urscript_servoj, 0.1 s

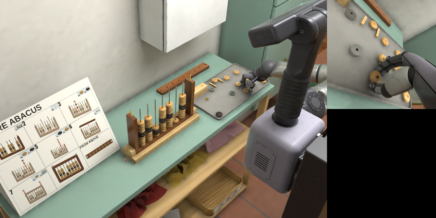R joints 127 99 35 105 -126 -44 44, 438 -438 17, 0 0 -100, 94 -34 0, 22, tips 13 22 104, 20 57 105, 6 57 105, -8 34 54. Torso joints 720. Base. Camera -266 753 1086, 54 -52 -66, -69 -72 0
servoj([2.2187, 1.7298, 0.6178, 1.8388, -2.2032, -0.7758, 0.7724])
rq_move(185)
set_thumb([0.013, 0.022, 0.104])
set_index([0.020, 0.057, 0.105])
set_middle([0.006, 0.057, 0.105])
set_ring([-0.008, 0.034, 0.054])
set_torso([0.720])
set_base([0.000, 0.000, 0.0000])

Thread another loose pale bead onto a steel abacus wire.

servoj([2.2252, 1.7429, 0.6443, 1.8502, -2.1891, -0.8063, 0.7492])
rq_move(233)
set_thumb([0.013, 0.026, 0.103])
set_index([0.020, 0.055, 0.105])
set_middle([0.006, 0.056, 0.104])
set_ring([-0.008, 0.034, 0.052])
set_base([0.000, 0.000, 0.0003])
